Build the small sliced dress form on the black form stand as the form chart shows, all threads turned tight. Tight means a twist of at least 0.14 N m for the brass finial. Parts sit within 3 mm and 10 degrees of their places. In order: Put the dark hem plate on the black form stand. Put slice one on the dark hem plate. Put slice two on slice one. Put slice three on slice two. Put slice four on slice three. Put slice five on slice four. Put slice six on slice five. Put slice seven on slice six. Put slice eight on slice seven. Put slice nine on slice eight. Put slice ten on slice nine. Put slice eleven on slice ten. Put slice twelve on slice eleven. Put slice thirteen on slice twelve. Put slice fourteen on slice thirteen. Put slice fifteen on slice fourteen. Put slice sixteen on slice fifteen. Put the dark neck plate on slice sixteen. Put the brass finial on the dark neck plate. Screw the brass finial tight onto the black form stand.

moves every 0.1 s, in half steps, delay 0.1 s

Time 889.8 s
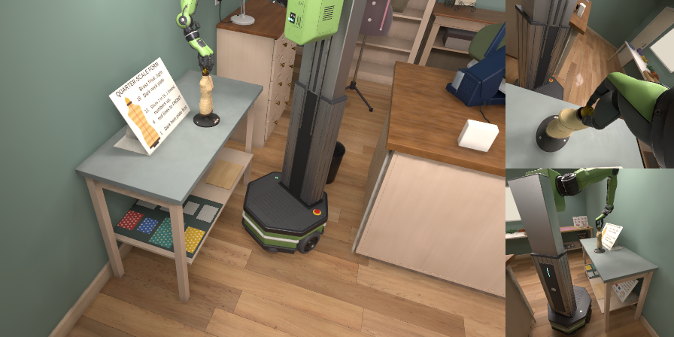C539 R459686655499600498583499444011t515529624i515565626m507545569r489542561e458575692

Rt502495500i500504500
Rt500495499
Rt494497499i506501499
Rt487502500i512497499
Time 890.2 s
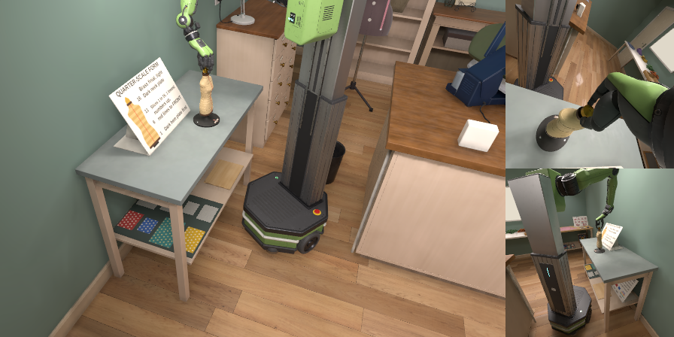C539 R458687655499600498583500444017t515524624i516568626m507545569r489542561e458575692

Rt484507500i515493499
Rt488509500i510492500
Rt497510500i503491500
Rt506511499i496489498
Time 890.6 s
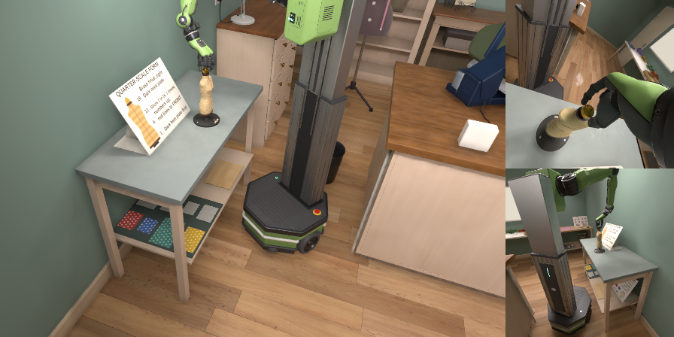C539 R458687655499600498583500444005t499533624i531560626m507545569r489542561e458575692

Rt510512499i493487497
Rt511507500i494491497
Rt511507499i494491496
Rt511508499i494492496
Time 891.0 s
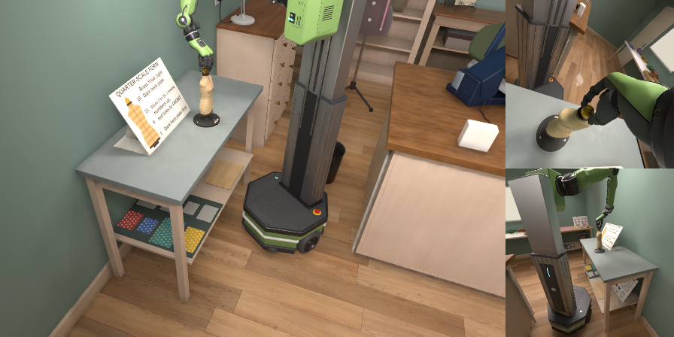C539 R458686655499600498583499444003t503533625i528558626m507545569r489542561e458575692

Rt511508498i493491496
Rt512509497i493491496
Rt511510496i493490495
Rt511512496i494489496
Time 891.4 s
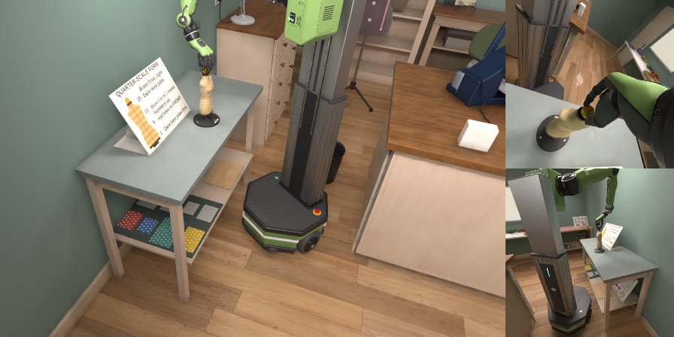C539 R459687655499600498583500444009t509530625i522563626m507545569r489542561e458575692

Rt510513496
Ri498487496
Rt502499500i498500500
Rt500496500i498502500
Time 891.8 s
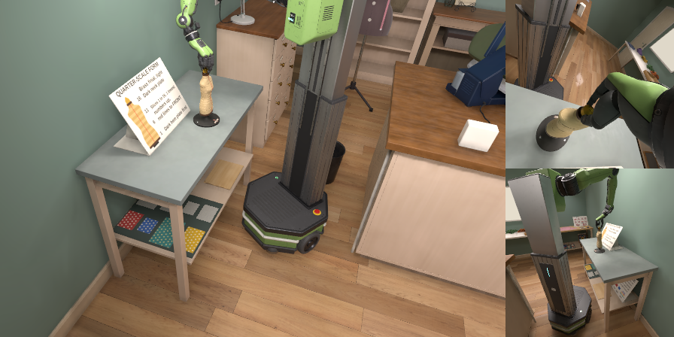C539 R458687655499600498583500444011t517529625i515565626m507545569r489542561e458575692

Rt499495500i499503500
Rt496497499i503502499
Rt490500499i510499499
Rt485505500i515495500
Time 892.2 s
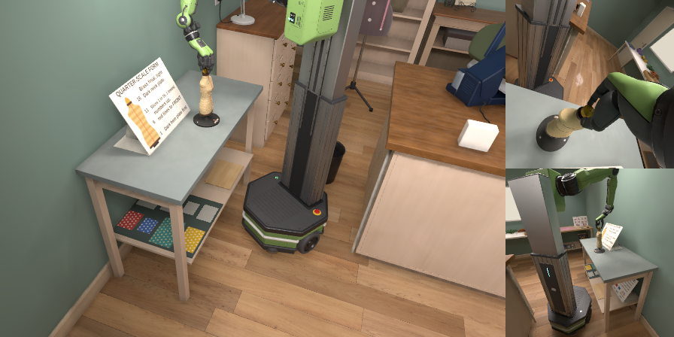C539 R458687655499600498583500444016t512525624i519568626m507545569r489542561e458575692

Rt485507500i513493500
Rt493509500i506492500
Rt503511499i498490498
Rt509512499i493487497
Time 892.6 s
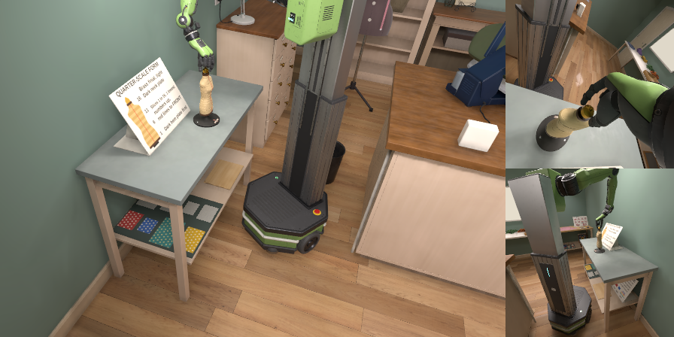C539 R458687655499600498583500444002t500534624i530558625m507545569r489542561e458575692

Rt512508499
Ri495491497
Rt511507499i494492497
Rt511508498i494492496
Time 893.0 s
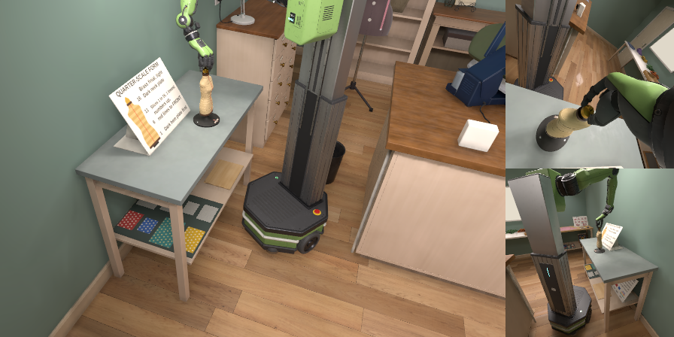C539 R458687655499600498583499444003t503533624i528558626m507545569r489542561e458575692

Rt511509498i493492496
Rt512510497i494491496
Rt512511497i494490496
Rt511511496i495488496
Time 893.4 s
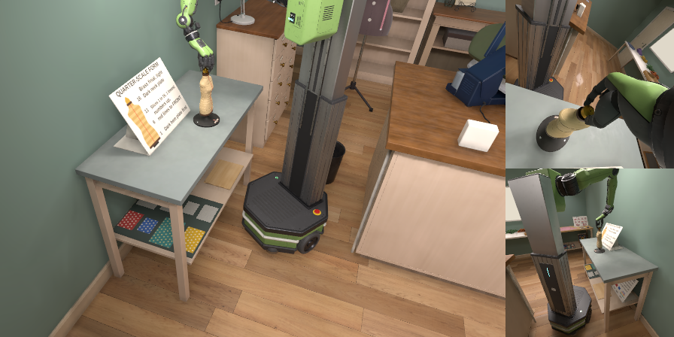C539 R459687655499600498583499444009t510530625i521563626m507545569r489542561e458575692

Rt509512496i496487496
Rt504499500i496500500
Rt502497500i498502500
Rt501495500i499504500
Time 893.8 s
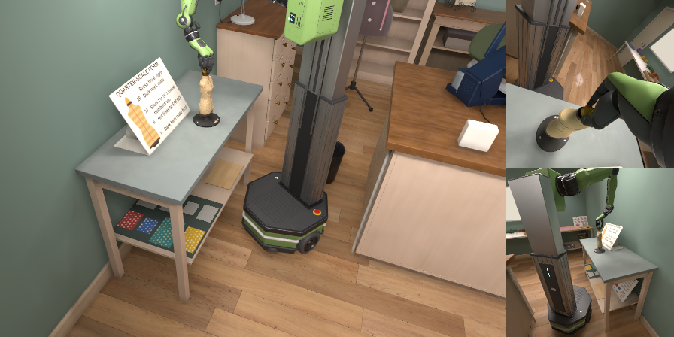C539 R459687655499600498583499444012t516528625i515566626m507545569r489542561e458575692

Rt499496499i501503499
Rt492498499i507501499
Rt486503500i513497500
Rt485507500i515493500
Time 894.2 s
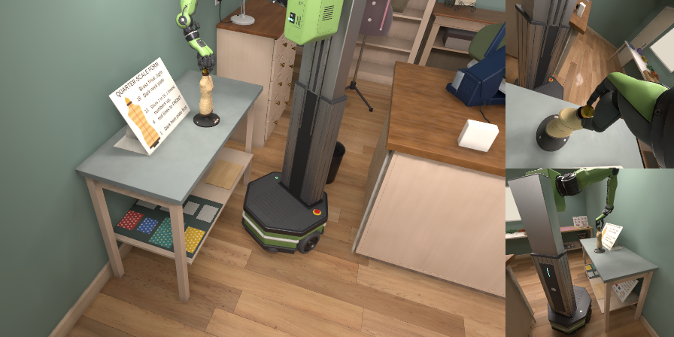C539 R458687655499600498583500444016t508525624i522568626m507545569r489542561e458575692

Rt490509500i509492500
Rt499510500i501490499
Rt507512499i495488497
Rt510512498i493487496
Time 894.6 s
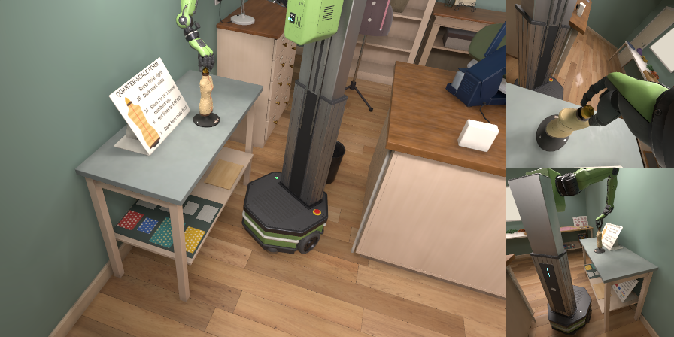C539 R458687655499600498583500444002t500535624i530558626m507545569r489542561e458575692

Rt511507499i494491497
Rt511507499i494491497
Rt512507499i494491497
Rt512508498i494491496
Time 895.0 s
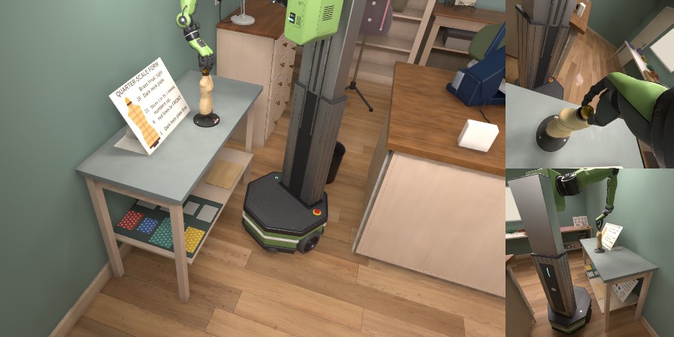C539 R459687655499600498583499444004t503533624i527559626m507545569r489542561e458575692

Rt512509497i493491495
Rt512510497i493490496
Rt512511496i494489496
Rt511512496i496487496
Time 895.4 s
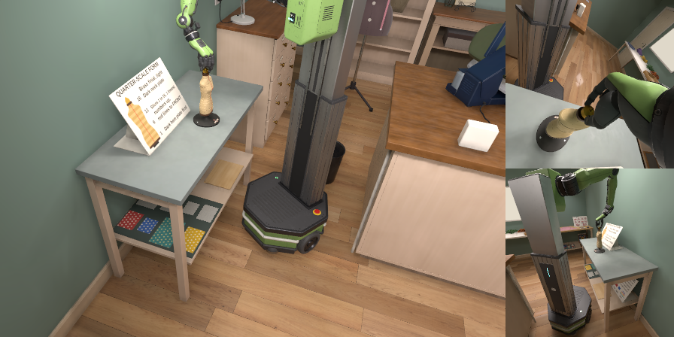C539 R459687655499600498583499444010t511530624i519564626m507545569r489542561e458575692

hold
Rt503499500i498500500
Rt502495500i499503500
Rt500495500i499503500
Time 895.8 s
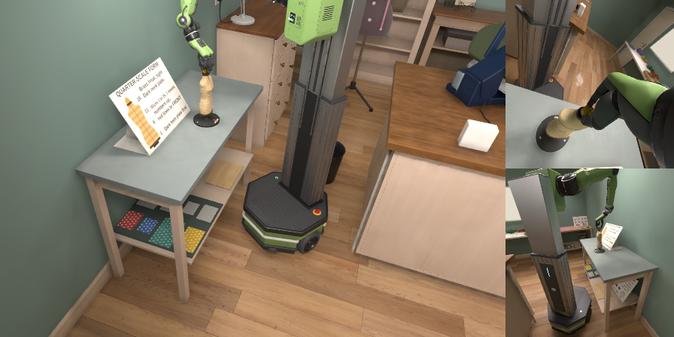C539 R459687655499600498583499444013t516527624i515567626m507545569r489542561e458575692

Rt495497500i505501499
Rt488501500i511498500
Rt484506500i515494500
Rt487508500i512493500
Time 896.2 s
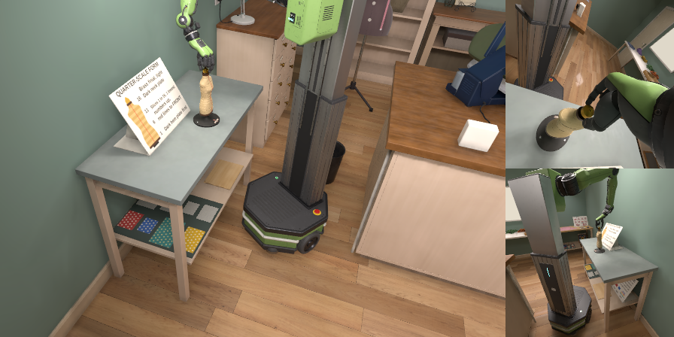C539 R458687655499600498583500444014t505526625i526566626m507545569r489542561e458575692

Rt495509500i504492499
Rt505511499i497489498
Rt510513498i493487496
Rt512508499i494490497
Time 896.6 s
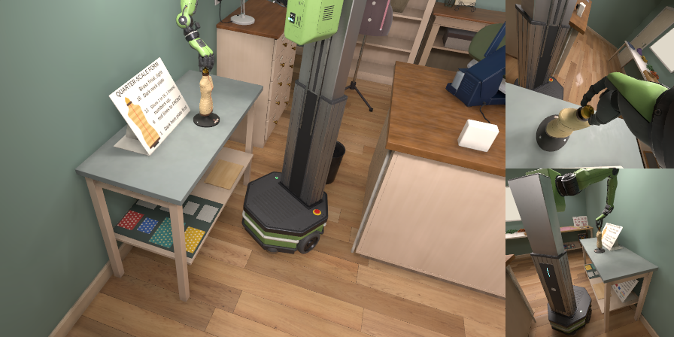C539 R458687655499600498583500444001t501535624i529558626m507545569r489542561e458575692

Ri494491497
Rt511507499i494491497
Rt511508498i494491496
Rt511509497i493491496
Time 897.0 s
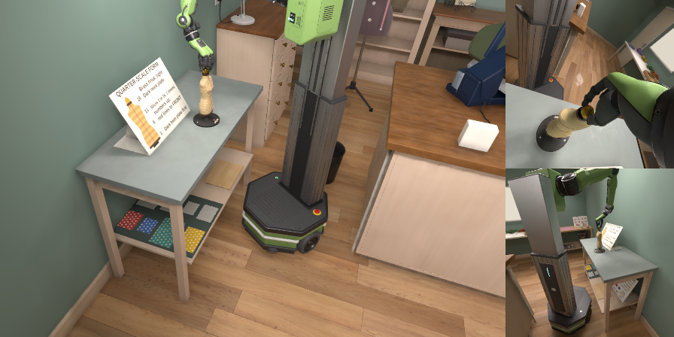C539 R459686655499600498583499444006t505532625i526560626m507545569r489542561e458575692

Rt511510496i493490495
Rt511511496i493489495
Rt510513496i495488496
hold
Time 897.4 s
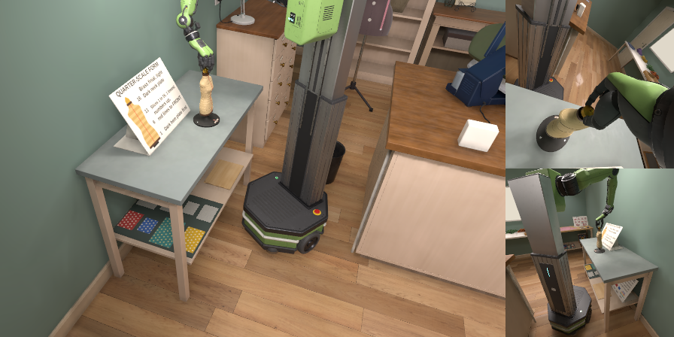C539 R459687655499600498583499444011t514529624i517564626m507545569r489542561e458575692

Rt502500500i498499500
Rt501497500i500502500
Rt500495500i499503500
Rt497496499i502502499
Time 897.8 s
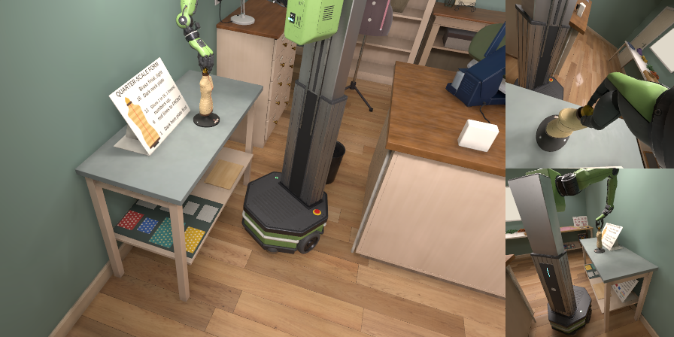C539 R458687655499600498583500444015t516526624i515567626m507545569r489542561e458575692

Rt490499499i508500499
Rt485504500i514496500
Rt485508500i514493500
Rt492509500i508492500
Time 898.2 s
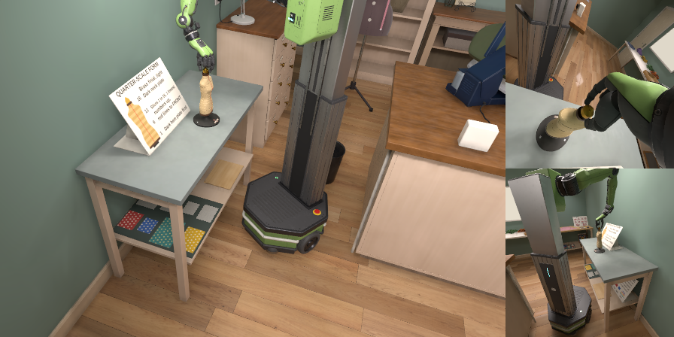C539 R458687655499600498583500444012t502528624i529564626m507545569r489542561e458575692

Rt501510500i499490499
Rt509512499i494488497
Rt510512498i493488496
Rt511507499i495491497
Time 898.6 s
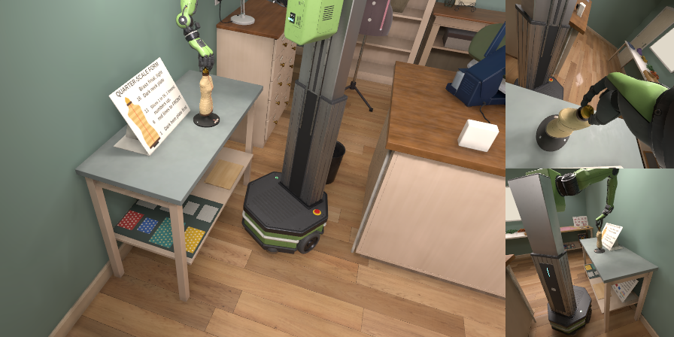C539 R458687655499600498583500444001t501535624i529558626m507545569r489542561e458575692

Rt511507499i494492497
Rt512507499
Rt512508498i493491496
Rt512509497i494491496
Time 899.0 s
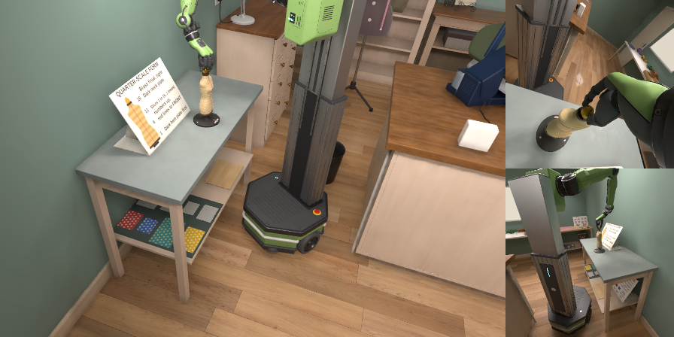C539 R459687655499600498583499444006t505532625i525561626m507545569r489542561e458575692

Rt512510496i494490495
Rt511512496i495488496
Rt509512496
Rt507513496i498487496
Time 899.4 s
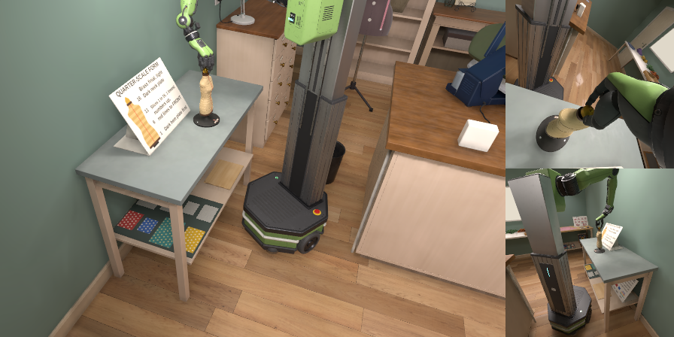C539 R459687655499600498583499444010t514530624i517564626m507545569r489542561e458575692

Rt503498500i498501500
Rt502495500i499504500
Rt500495500
Rt493497500i505501500
